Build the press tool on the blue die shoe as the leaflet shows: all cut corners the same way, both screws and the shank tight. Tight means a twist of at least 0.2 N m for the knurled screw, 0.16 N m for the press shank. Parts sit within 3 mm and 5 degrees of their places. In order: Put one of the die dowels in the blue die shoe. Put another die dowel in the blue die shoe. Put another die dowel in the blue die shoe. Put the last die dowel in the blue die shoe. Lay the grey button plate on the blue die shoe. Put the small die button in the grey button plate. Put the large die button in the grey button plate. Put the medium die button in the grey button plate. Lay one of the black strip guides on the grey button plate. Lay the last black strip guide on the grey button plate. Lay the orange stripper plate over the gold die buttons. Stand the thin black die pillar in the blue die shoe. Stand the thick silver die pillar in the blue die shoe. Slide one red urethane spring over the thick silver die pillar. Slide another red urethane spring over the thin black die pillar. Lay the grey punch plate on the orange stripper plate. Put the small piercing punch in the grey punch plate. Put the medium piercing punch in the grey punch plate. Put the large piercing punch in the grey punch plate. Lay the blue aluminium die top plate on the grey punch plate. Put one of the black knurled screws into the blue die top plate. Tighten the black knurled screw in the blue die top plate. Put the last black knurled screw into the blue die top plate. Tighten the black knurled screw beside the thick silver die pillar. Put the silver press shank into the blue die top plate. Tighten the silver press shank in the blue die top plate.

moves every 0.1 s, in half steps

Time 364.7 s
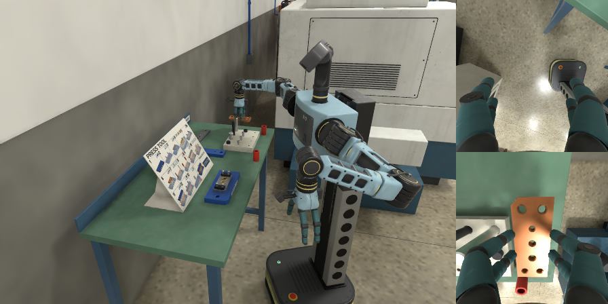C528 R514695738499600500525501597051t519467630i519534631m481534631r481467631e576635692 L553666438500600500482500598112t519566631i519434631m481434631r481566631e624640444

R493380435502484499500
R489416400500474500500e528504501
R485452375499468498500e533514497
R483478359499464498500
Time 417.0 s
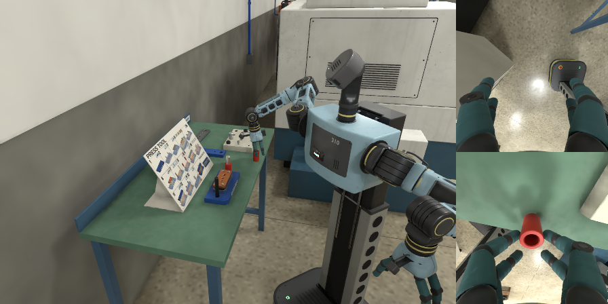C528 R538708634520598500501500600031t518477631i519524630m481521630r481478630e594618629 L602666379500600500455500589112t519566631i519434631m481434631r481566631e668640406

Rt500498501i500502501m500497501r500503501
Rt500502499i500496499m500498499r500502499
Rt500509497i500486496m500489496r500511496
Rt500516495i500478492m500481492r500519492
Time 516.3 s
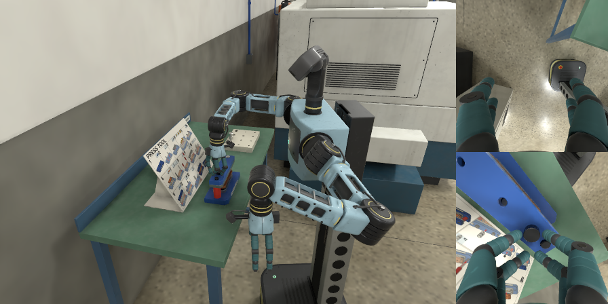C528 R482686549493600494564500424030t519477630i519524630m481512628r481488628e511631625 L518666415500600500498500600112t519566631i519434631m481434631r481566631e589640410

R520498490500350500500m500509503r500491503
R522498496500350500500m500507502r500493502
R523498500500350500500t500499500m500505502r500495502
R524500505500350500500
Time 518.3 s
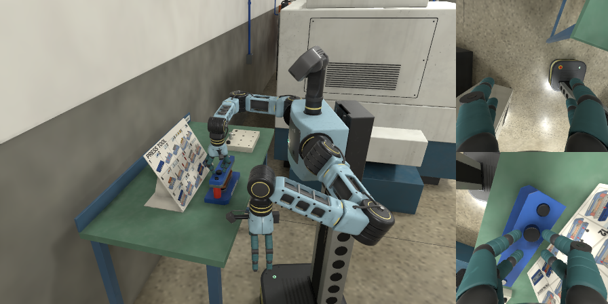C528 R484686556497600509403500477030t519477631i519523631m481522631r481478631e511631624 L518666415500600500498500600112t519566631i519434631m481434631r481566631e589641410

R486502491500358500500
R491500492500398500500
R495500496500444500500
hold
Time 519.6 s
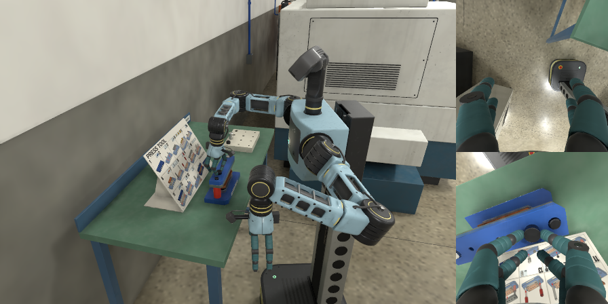C528 R481686555492600505446500416022t519481631i519520631m481516630r481485630e511631624 L518666415500600500498500600112t519566631i519434631m481434631r481566631e589641410

R505500506500532500500t500522490i500466482m500470483r500530483
R510498510498576501500t500519491i500469483m500481489r500518489
R517498512498616501500t500520492i500469485m500483491r500517491
R520498513500640500500t500519492i500470485m500484491r500516491
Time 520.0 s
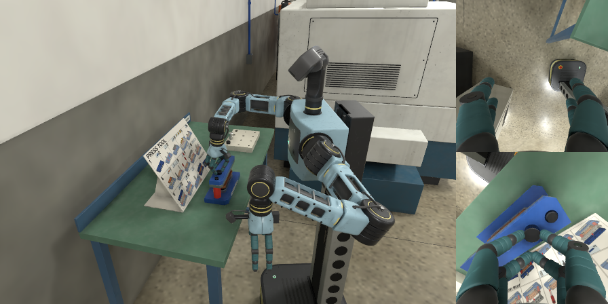C528 R483686556494599508415499448019t519483630i519518631m481505626r481495626e511631624 L518666415500600500498500600112t519566631i519434631m481434631r481566631e589641410

R522498509500648500500t500518493i500471486m500485492r500515492
R524498505500650500500t500517493i500472486m500486492r500514492e496500495
R523498500500650500500i500473487m500487493r500513493
R522498496500650500500t500516494i500474488
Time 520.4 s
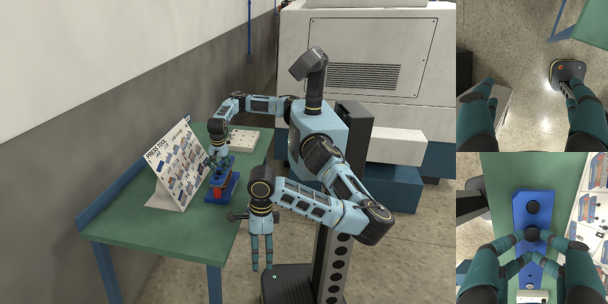C528 R486686556503599510405500531019t519483630i519518631m481506626r481495627e510631623 L518666415500600500498500600112t519566631i519434631m481434631r481566631e589641410

R521498491500650500500m500488494r500512494
R517498487498650501500
R513500485498650501500t500516494i500475489r500511494
R509500483498650501500t500515494m500489494
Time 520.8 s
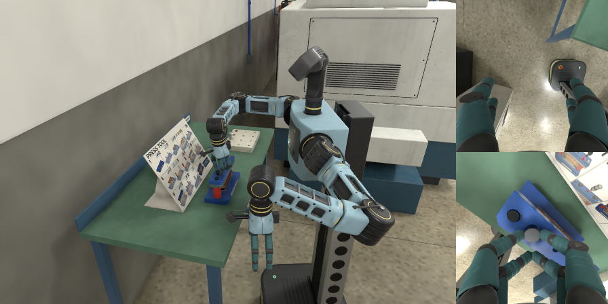C528 R489686554509600504462500593020t518482630i519518631m481506627r481495627e510633624 L518666415500600500498500600112t519566631i519434631m481434631r481566631e589641410

R507498482500650500500i500476489
R501498482500650500500e500496500
R497498482500650500500
R492498483500650500500
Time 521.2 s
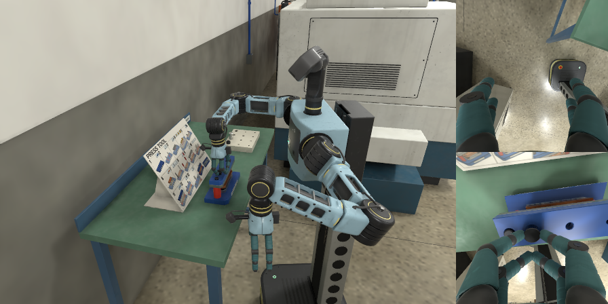C528 R489686550509599496546499589020t518482630i519518631m481506627r481495627e511633624 L518666415500600500498500600112t519566631i519434631m481434631r481566631e589641410

R489498486500650500500
R486498491498650501500
R482500493498650501500
R482498499500650500500
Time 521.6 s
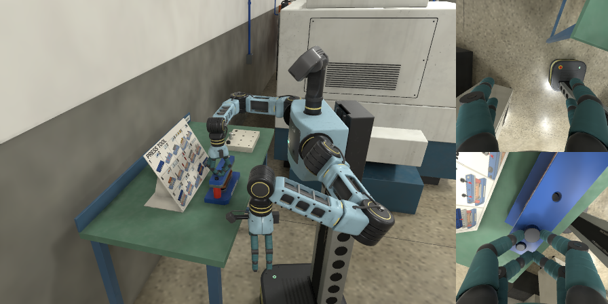C528 R486686548503599490597500522020t518482630i519518631m481506627r481495627e511633625 L518666415500600500498500600112t519566631i519434631m481434631r481566631e589641410

R481498502500650500500
R482498506500650500500
R484498512500650500500e499490498
R487498515500650500500e499488498
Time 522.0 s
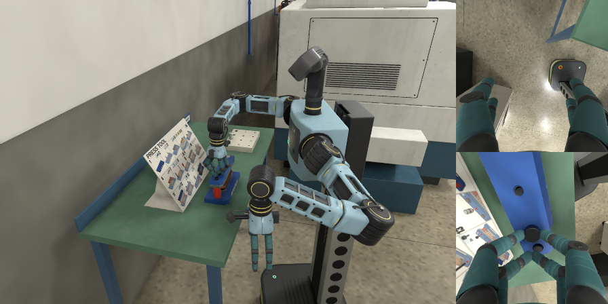C528 R483686548496600491586499449020t518482630i519518631m481506627r481495627e511632625 L518666415500600500498500600112t519566631i519434631m481434631r481566631e589641410

R489498518500650500500
R493498520501650502500t500515495m500490495r500510495
R497498520501624502500
R500498513500578500500
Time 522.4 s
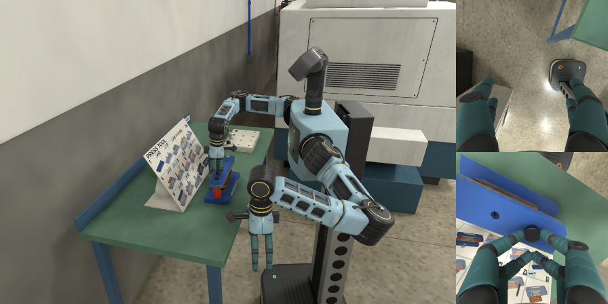C528 R481686552490600499513500401020t518482631i519518631m481506627r481495627e511631625 L518666415500600500498500600112t519566631i519434631m481434631r481566631e589641410

Rt500514495i500477490
Rm500491496r500509496
Rt500513495i499478491r500508496
Rm500492496
Rt500510497i500484494m500494497r500506497
R501498502500498500500t500503499i500494498m500498499r500502499
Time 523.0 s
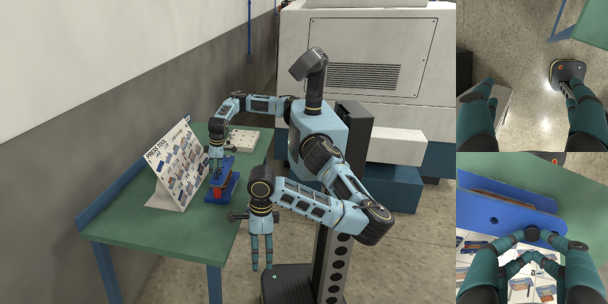C528 R480686552490600499504500400020t518482631i519519631m481506627r481494627e511631625 L518666415500600500498500600112t519566631i519434631m481434631r481566631e589641410

R503496500500488500500t500499500i500501500m500501500r500499500
R504496495500450500500t500497500i500503500m500503500r500497500
R507494490498408501500t500496500i500504500m500504500r500496500
R509496486500376500500
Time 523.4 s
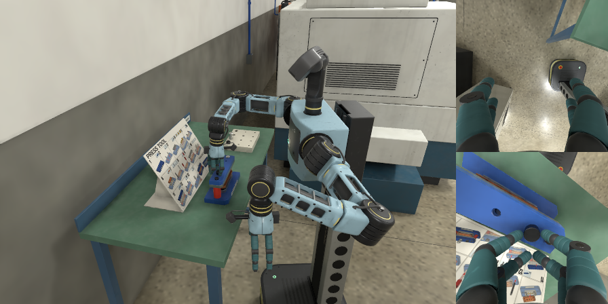C528 R481686551491600496536500407027t518478631i519522631m481509627r481491627e511631625 L518666415500600500498500600112t519566631i519434631m481434631r481566631e589641410

R513498485500362500500i500501500m500507501r500493501
R516498488500358500500m500509502r500491502
R520500490498358501500m500510503r500490503e500500500
R521500494498358501500r500492503
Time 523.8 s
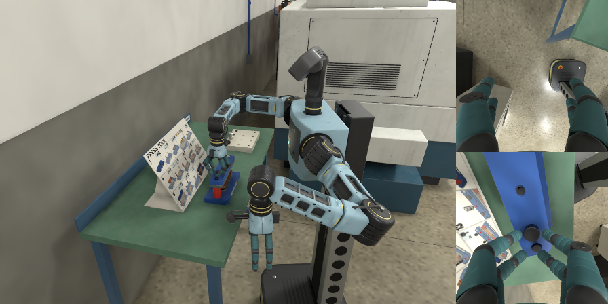C528 R483686548497600491593500462029t518477631i519523631m481518629r481482630e511632625 L518666415500600500498500600112t519566631i519434631m481434631r481566631e589641410

R522500499500358500500m500505502
R522498503500358500500m500503501r500497501
R522498506500358500500
R521498511500358500500
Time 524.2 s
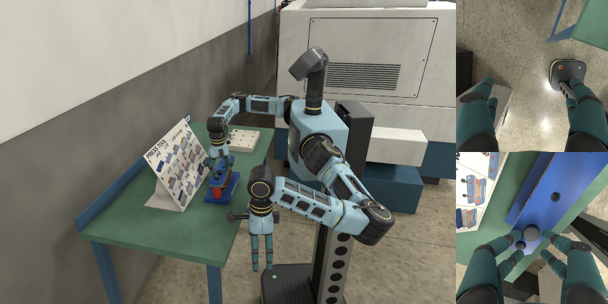C528 R487686548505600491591500542029t518477631i519523631m481522631r481478631e511632625 L518666415500600500498500600112t519566631i519434631m481434631r481566631e589641410

R518500514500358500500r500499500
R515500519500358500500m500501500
R513500520500358500500
R509498521500358500500
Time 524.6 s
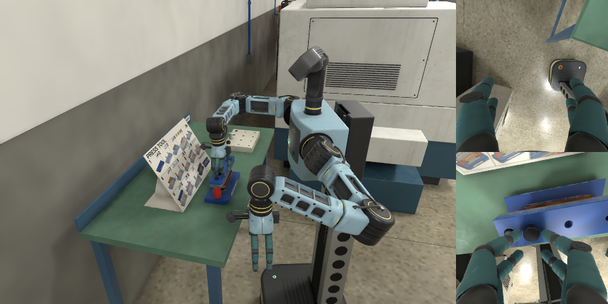C528 R489686551509600497531500595029t518477631i519523631m481523631r481478631e511633624 L518666415500600500498500600112t519566631i519434631m481434631r481566631e589641410

R504498522500358500500
R499498521500358500500
R497500522500358500500e499492498
R493500520500358500500e499488498
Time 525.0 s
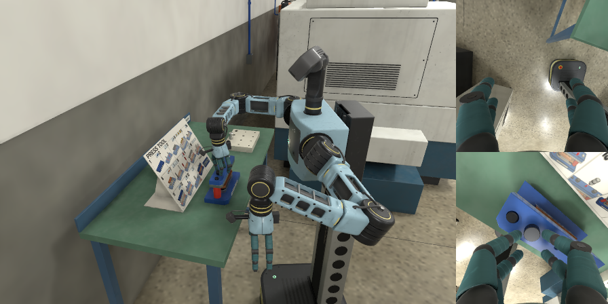C528 R489686554509600504460500592029t518477631i519523631m481523631r481478631e510633624 L518666415500600500498500600112t519566631i519434631m481434631r481566631e589641410

R489500518500358500500
R485498514502358499500
R483498511500358500500
R482500506500358500500
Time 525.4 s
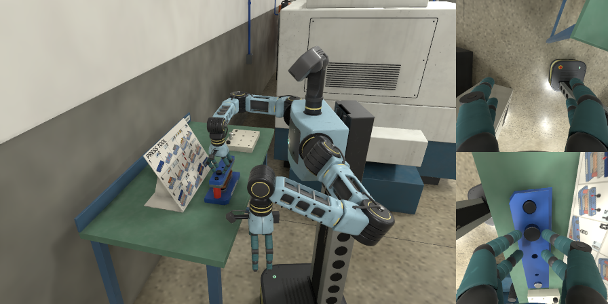C528 R486686556502600510403500523029t518477631i519523631m481523631r481477631e510631623 L518666415500600500498500600112t519566631i519434631m481434631r481566631e589641410

R482502503500358500500
R482502499500358500500
R484502495500366500500
R488502497500404500500
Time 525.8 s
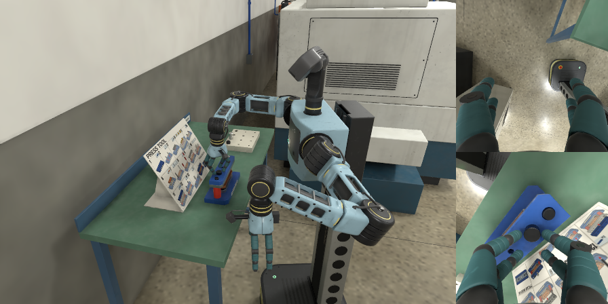C528 R483686556495600508416500446029t518477631i519523631m481523631r481477631e511631624 L518666415500600500498500600112t519566631i519434631m481434631r481566631e589641410

R496502498500448500500
hold
hold
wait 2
Rt500505500i500495500m500496500r500505500
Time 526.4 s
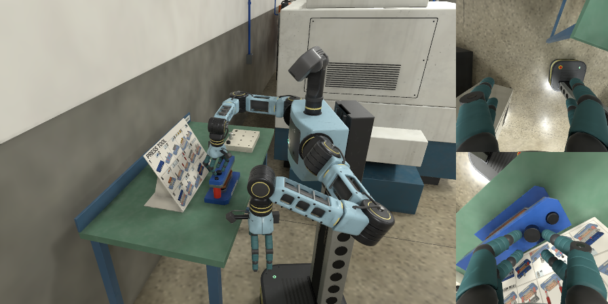C528 R482686556494600507424500435029t518477631i519523631m481523631r481477631e511631624 L518666415500600500498500600112t519566631i519434631m481434631r481566631e589641410

hold
R502498503500502500500i500495500m500496500r500505500
R502498503500504500500t501500500i500501500m500496500r500504500
R502498503500506500500t500504498i500492497m500494498r500506498
